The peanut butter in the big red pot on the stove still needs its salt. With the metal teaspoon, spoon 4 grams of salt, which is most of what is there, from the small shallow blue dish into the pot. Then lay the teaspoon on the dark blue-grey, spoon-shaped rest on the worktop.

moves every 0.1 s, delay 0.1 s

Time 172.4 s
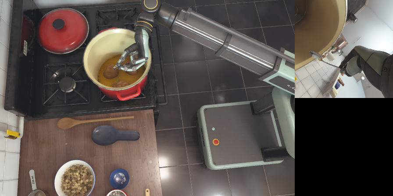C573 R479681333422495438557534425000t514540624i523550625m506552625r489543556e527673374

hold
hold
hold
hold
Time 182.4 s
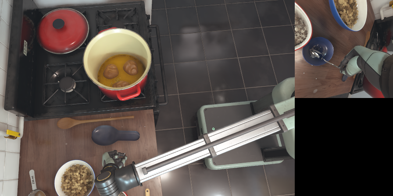C573 R477750258563572530423553536000t515540624i525550625m506552625r489543556e490696247

R511504506486514492500m499493496
R515505507486519495500
R519506506485524497500
R523505506485530498500
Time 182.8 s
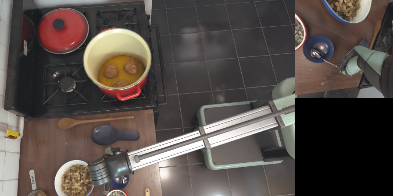C573 R481752259572569508435565539000t515540624i525550625m505552625r489543556e488697257

R525504503484533497500
R523501501480534492500
R519498497476533487500
R515495495473531485500
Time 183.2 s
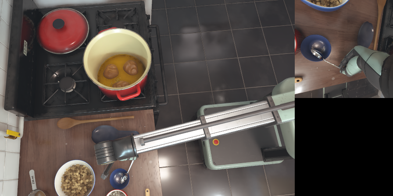C573 R489753259572562469454576546000t515540624i525551625m505552625r489543556e492699273

R512494494475527486500
R508495495482518491500
R504496498490510495500t502517494i496490496m500494497
hold
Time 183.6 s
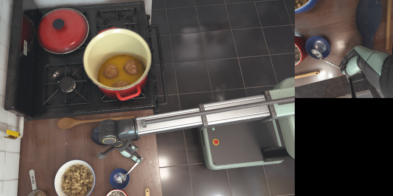C573 R493751255566541437477591534000t515540624i525551625m505552625r489543556e493703285

hold
hold
hold
hold
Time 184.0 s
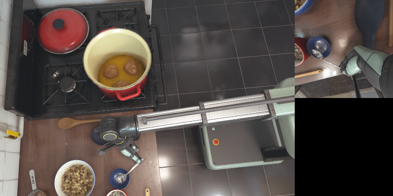C573 R493750255565539434479592533000t514540624i524551626m506552625r489543556e493703286

hold
R500500501
hold
hold
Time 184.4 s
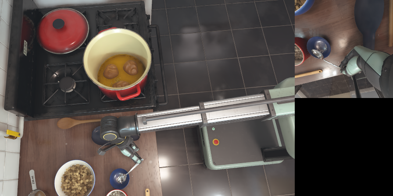C573 R493750255565539434479592533000t514540624i524551626m506552625r489543556e493703286

hold
hold
hold
hold
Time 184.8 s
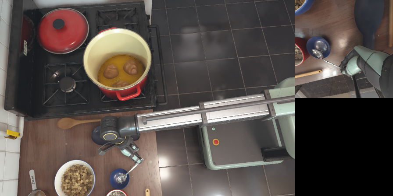C573 R493751255565539434479592533000t514540624i524551626m506552625r489543556e493703286

hold
hold
hold
hold
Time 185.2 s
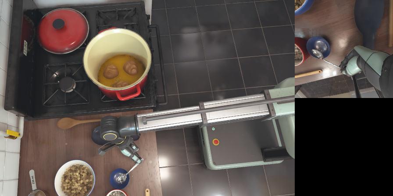C573 R493751255565539434479592533000t514540624i524551626m506552625r489543556e493703286

hold
Rt501516493i497488495
hold
hold
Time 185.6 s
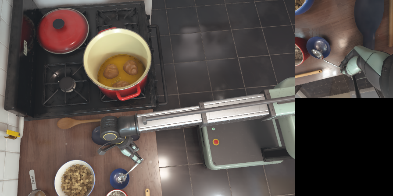C573 R493751255565539434479592533000t514540624i524551626m506552625r489543556e493703286

hold
Ri497490496
hold
hold
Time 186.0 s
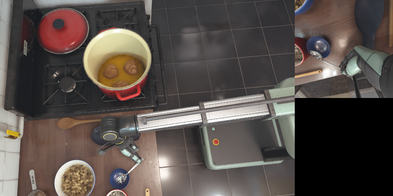C573 R493750255565539434479592533000t514540624i524550626m506552625r489543556e493703286

hold
hold
hold
hold
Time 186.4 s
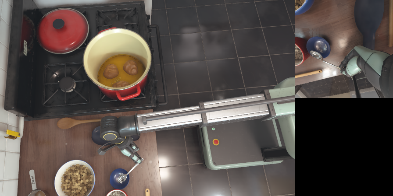C573 R493750255565539434479592533000t514540624i524550626m506552625r489543556e493703286

hold
hold
hold
hold
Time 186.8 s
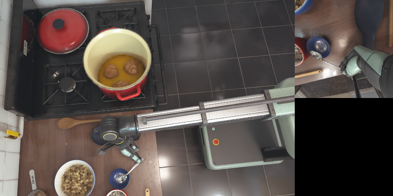C573 R493750255565539434479592533000t514540624i524550626m506552625r489543556e493703286

hold
hold
hold
hold
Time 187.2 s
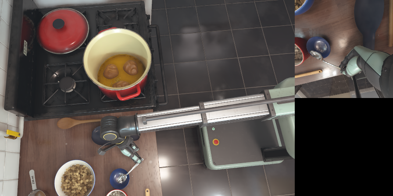C573 R493751255565539434479592533000t514540624i524550626m506552625r489543556e493703286

hold
hold
hold
hold
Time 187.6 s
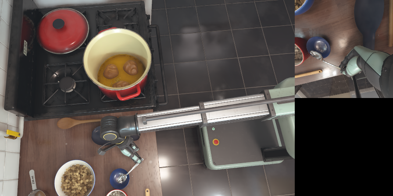C573 R493750255565539434479592533000t514540624i524550626m506552625r489543556e493703286

hold
hold
hold
hold
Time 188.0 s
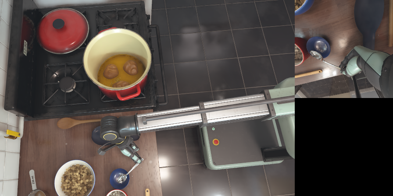C573 R493751255565539434479592533000t514540624i524550626m506552625r489543556e493703286

hold
hold
hold
hold
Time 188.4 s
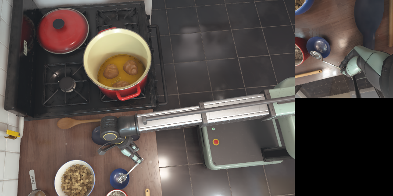C573 R493751255565539434479592533000t514540624i524550626m506552625r489543556e493703286

R507491496494510497500
R514483491488522495500
R519477485482532494500
R520476480480538495500
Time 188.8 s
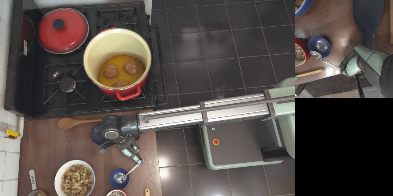C573 R495747253557532424486595529000t514540624i524550626m506552625r489543556e500703290

R516478474478543497500
R511480470477547500500
R506479469479546503500
R501475472483544505500t503516494
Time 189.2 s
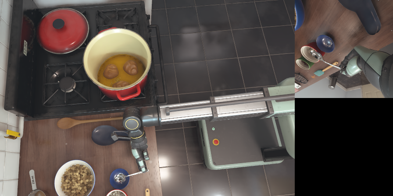C573 R498740244516510402497600509000t514540624i524550626m506552625r489543556e523705294

R499464484489537505500
R498452497495531505500
R498440514498525504500
R498433528500522503500
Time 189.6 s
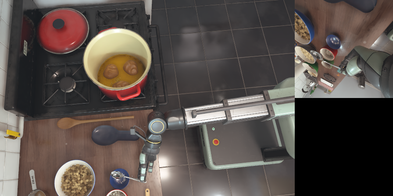C573 R497728239476498403494600500000t514540624i524550626m506552625r489543556e540697291

R497434541500519502500
R497439549500517502500
R496449557500515501500
R496458565499514500500
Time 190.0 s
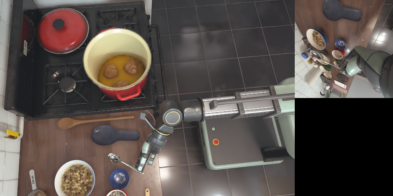C573 R495707252456498410491600502000t514540624i524550626m506552625r489543556e548681299

R496465575499513499500
R496470584498513498500
R496476587498511497500
R496481587497510496500
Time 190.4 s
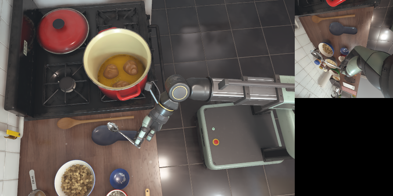C573 R493696276443498418493600502000t514540624i524550626m506552625r489543556e551672317

R496485583496508493500
R496486579494507490500
R496484572491505485500
R496482564487504480500
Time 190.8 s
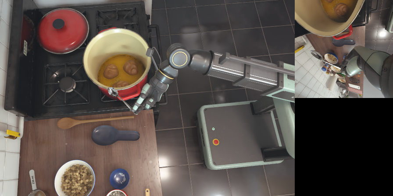C573 R491691303436499423502600497000t514540624i524550626m506552625r489543556e549667338

R495482553478503476500
R492484543470504473500
R489487536462505471500
R486490531458506470500
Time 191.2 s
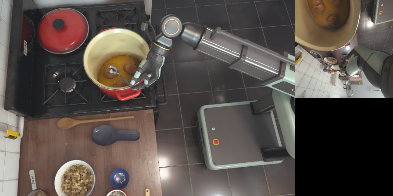C573 R489685320432499427527592473000t514540624i524550626m506552625r489543556e540664356

R484492527459506472500
R484494524462507474500
R484495521466508477500
R485496518470508480500
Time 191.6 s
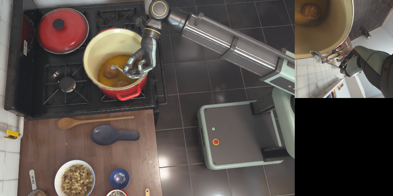C573 R483682329424491435549559436000t514540624i524550626m506552625r489543556e532672370

R489497512479506486500
hold
hold
R499500500
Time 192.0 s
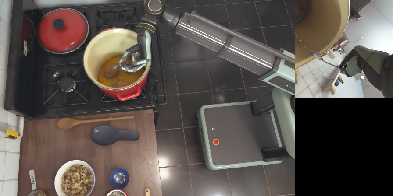C573 R480681333419490442552535422000t514540624i524550626m506552625r489543556e530676373

hold
hold
hold
hold
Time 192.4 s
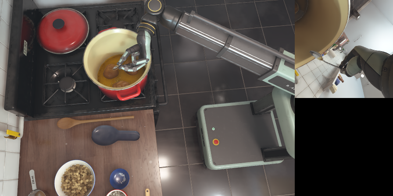C573 R480682333419490442552535422000t514540624i524550626m506552625r489543556e530676373

hold
R499499499
hold
hold
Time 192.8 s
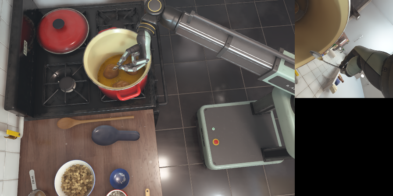C573 R480682333419490442552535422000t514540624i524550626m506552625r489543556e530676373

hold
R500500500
hold
hold
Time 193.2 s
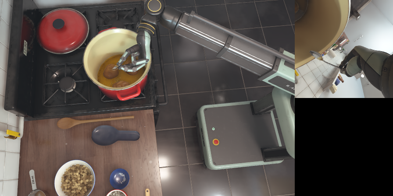C573 R480682333419490442552535422000t514540624i524550626m506552625r489543556e530676373

hold
hold
hold
hold
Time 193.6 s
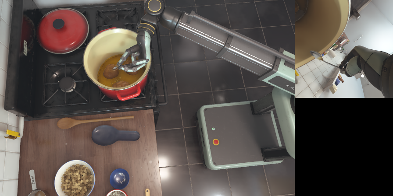C573 R480682333419490442552535422000t514540624i524550626m506552625r489543556e530676373

hold
hold
hold
hold
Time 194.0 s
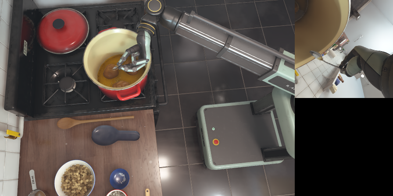C573 R480682333419490442552535422000t514540624i524550626m506552625r489543556e530676373

hold
hold
hold
hold
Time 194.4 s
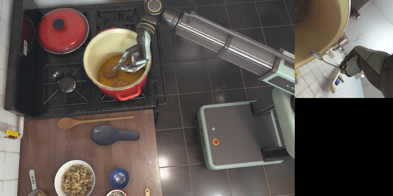C573 R480682333419490442552535422000t514540624i524550626m506552625r489543556e530676373

hold
hold
hold
hold
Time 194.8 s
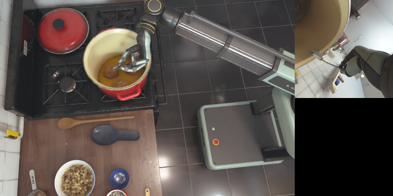C573 R480682333419490442552535422000t514540624i524550626m506552625r489543556e530676373

hold
hold
hold
hold
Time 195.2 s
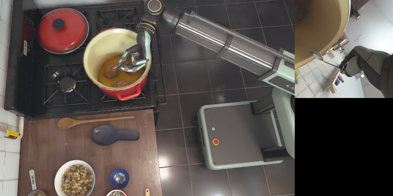C573 R480682333419490442552535422000t514540624i524550626m506552625r489543556e530676373

hold
hold
hold
hold
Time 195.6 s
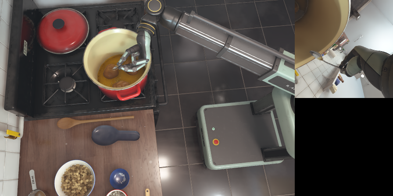C573 R480682333419490442552535422000t514540624i524550626m506552625r489543556e530676373

hold
hold
hold
hold
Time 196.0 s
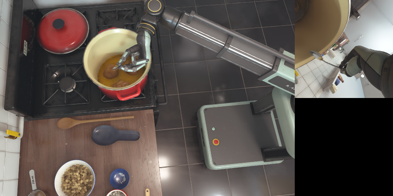C573 R480682333419490442552535422000t514540624i524550626m506552625r489543556e530676373

hold
hold
hold
hold
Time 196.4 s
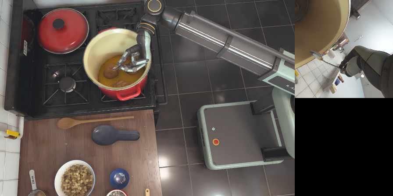C573 R480682333419490442552535422000t514540624i524550626m506552625r489543556e530676373

hold
hold
hold
hold
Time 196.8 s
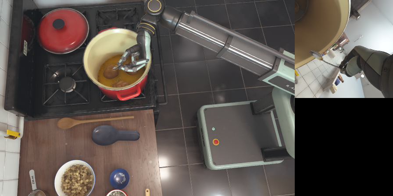C573 R480682333419490442552535422000t514540624i524550626m506552625r489543556e530676373

hold
hold
hold
hold
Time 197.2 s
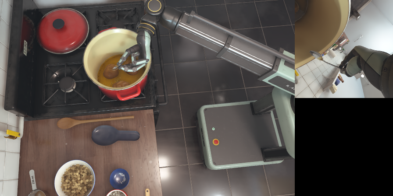C573 R480682333419490442552535422000t514540624i524550626m506552625r489543556e530676373

hold
hold
hold
hold
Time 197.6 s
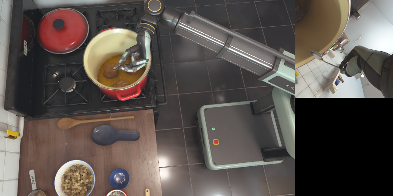C573 R480682333419490442552535422000t514540624i524550626m506552625r489543556e530676373

hold
hold
hold
hold
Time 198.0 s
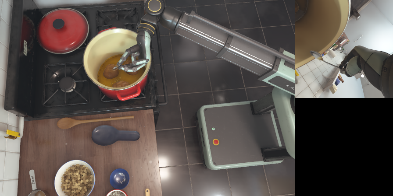C573 R480682333419490442552535422000t514540624i524550626m506552625r489543556e530676373

hold
hold
hold
hold
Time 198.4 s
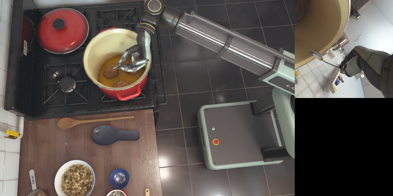C573 R480682333419490442552535422000t514540624i524550626m506552625r489543556e530676373

hold
hold
hold
hold
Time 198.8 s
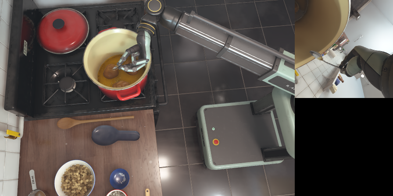C573 R480682333419490442552535422000t514540624i524550626m506552625r489543556e530676373

hold
hold
hold
hold
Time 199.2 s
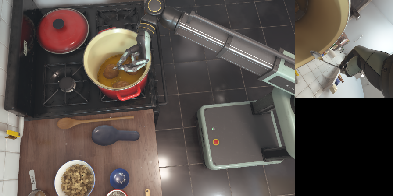C573 R480682333419490442552535422000t514540624i524550626m506552625r489543556e530676373

hold
hold
hold
hold
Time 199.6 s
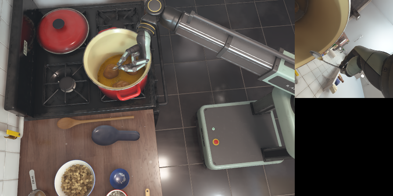C573 R480682333419490442552535422000t514540624i524550626m506552625r489543556e530676373

hold
hold
hold
hold
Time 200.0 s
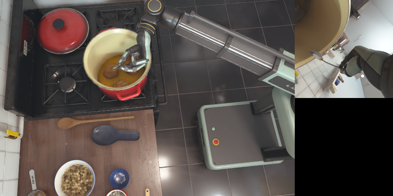C573 R480682333419490442552535422000t514540624i524550626m506552625r489543556e530676373

hold
hold
hold
hold
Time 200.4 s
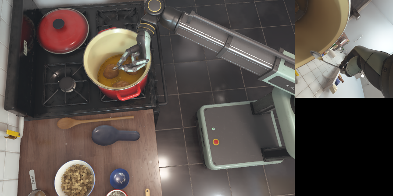C573 R480682333419490442552535422000t514540624i524550626m506552625r489543556e530676373

hold
hold
hold
R503492489506495504500
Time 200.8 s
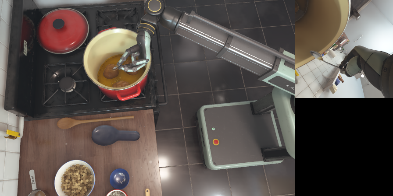C573 R480682333419490442552535422000t514540624i524550626m506552625r489543556e530676373

R506486477513490508500
R510485463520484512500
R513490455524479514500
R515500446528474516500
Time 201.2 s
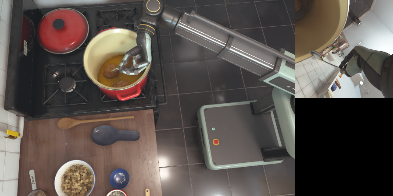C573 R482678325427492432556550434000t514540624i524550626m506552625r489543556e528668366

R516507440531471518500
R517514435534468519500
R516517433536466520500
R515523437537464519500
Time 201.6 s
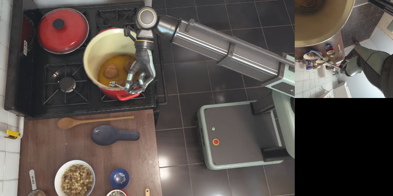C573 R489681305453506412557578475000t514540624i524550626m506552625r489543556e523658346

R512528442538462519500
R509535450539461517500
R506539457539459516500
R502539464539458513500
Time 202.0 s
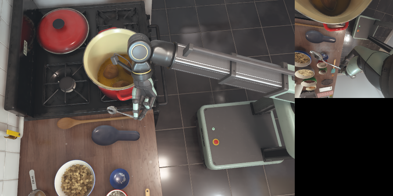C573 R494692287487538408537588531000t514540624i524550626m506552625r489543556e518654318

R499538470539457510500
R494534474539456507500
R490530477540456504500
R486525478540456501500
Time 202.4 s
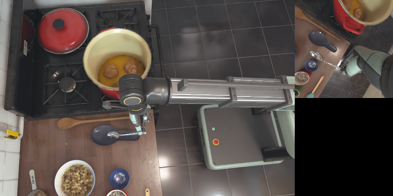C573 R496706278519573434500567574000t514540624i524550626m506552625r489543556e513656290

R482521478541456498500
R479516476541457496500
R477513474541457495500
R476510471541457494500
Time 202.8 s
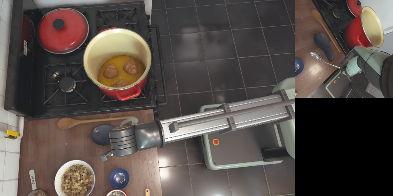C573 R491714273540591488459530586000t514540624i524550626m506552625r489543556e508664260

R475508468541457493500
R475506465542458493500
R475507462542458492500
R473509459542459492500
